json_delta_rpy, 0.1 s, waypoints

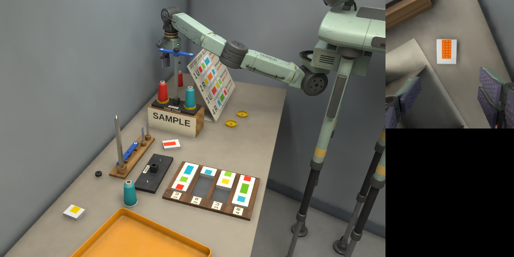R 855 103 211, 0 0 -100, 95 -32 0, 72. Base. Camera 47 1443 859, 38 -75 -54, -88 -47 3

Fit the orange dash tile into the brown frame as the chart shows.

{"arm": {"position": {"x": -1.0, "y": 5.2, "z": -95.2}, "rotation": {"roll": 0.1, "pitch": -0.2, "yaw": 2.3}}, "base": {"forward": -0.1, "left": 0.1, "turn_left": 0.0}}
